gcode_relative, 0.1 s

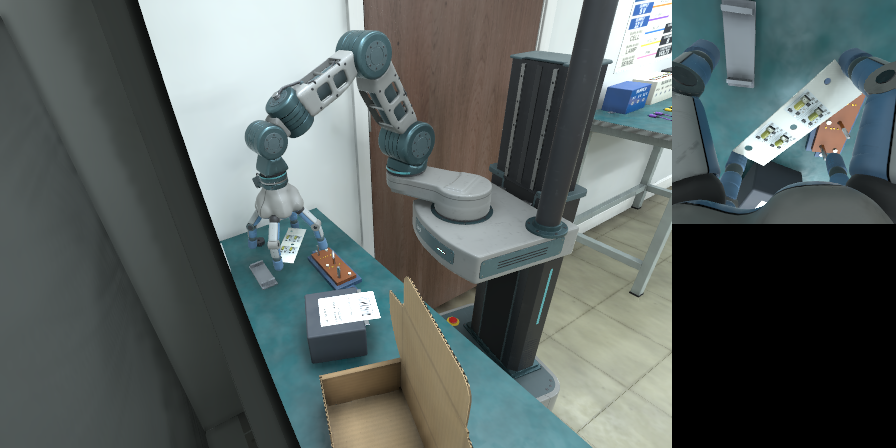R 526 -29 900, -1 0 -100, -89 45 0, 157, tips 0 -88 158, 79 0 158, 0 88 157, -77 0 158. Base. Camera 605 732 1405, -22 -82 -52, -95 31 -9

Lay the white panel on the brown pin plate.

G91 G1 X-4.2 Y1.9 Z-2.4 A-0.2 B-0.1 C8.7 S157.3
